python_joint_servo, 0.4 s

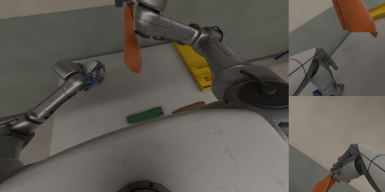R joints 60 42 -42 135 9 -101 68, 631 -120 1285, 64 4 -76, 77 0 64, 0, tips 17 42 135, 26 52 135, 6 52 136, -11 47 60. L joints 31 45 -46 121 32 -60 35, 604 121 936, 12 -13 -98, -81 56 -17, 27, tips 14 -21 134, 16 -81 136, 7 -47 80, -11 -44 71. Torso joints 784. Base. Camera 115 -19 1461, 41 -14 -90, -31 -95 0
right.servo_j([1.049, 0.740, -0.740, 2.364, 0.155, -1.757, 1.189])
right.gripper.move(0.000)
right.move_thumb(0.017, 0.042, 0.135)
right.move_index(0.026, 0.052, 0.135)
right.move_middle(0.006, 0.052, 0.136)
right.move_ring(-0.011, 0.047, 0.060)
left.servo_j([0.547, 0.789, -0.811, 2.114, 0.550, -1.044, 0.611])
left.gripper.move(0.027)
left.move_thumb(0.014, -0.021, 0.134)
left.move_index(0.016, -0.081, 0.136)
left.move_middle(0.007, -0.047, 0.080)
left.move_ring(-0.011, -0.044, 0.071)
torso.move(0.784)
base.move(0.000, 0.000, 0.000)

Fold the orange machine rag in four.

right.move_thumb(0.020, 0.063, 0.128)
right.move_index(0.022, 0.043, 0.131)
right.move_middle(0.005, 0.043, 0.130)
left.move_thumb(0.014, -0.020, 0.134)
left.move_ring(-0.011, -0.043, 0.071)
